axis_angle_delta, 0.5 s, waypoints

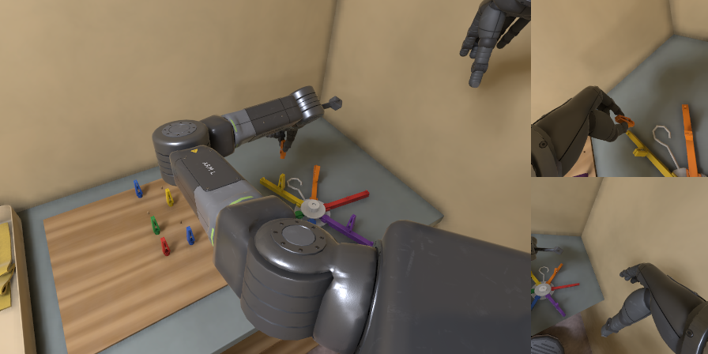R 435 45 505, -1 0 -100, 100 0 -1, 96, tips 15 -12 123, 21 106 124, 4 106 125, -13 107 122, -28 104 102. L 562 381 143, 1 1 -100, -72 -70 -1, 1, tips 15 -34 124, 16 -57 126, 7 -45 63, -10 -43 56, -22 -42 51. Base. Camera -176 200 741, 69 21 -69, 33 -94 4

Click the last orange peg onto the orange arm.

right position: -0.1 0.0 0.0; rotation: 0.74 -0.65 0.21 0.3
left position: 8.3 -9.3 -3.4; rotation: -0.01 -0.01 -1.00 29.8; gripper: 0.0; thumb: 0.1 -1.1 -0.4; index: 0.2 1.1 -0.4; middle: 0.0 0.1 0.0; ring: 0.0 0.0 0.0; little: 0.1 0.1 0.0
base: 0.0 0.0 0.0
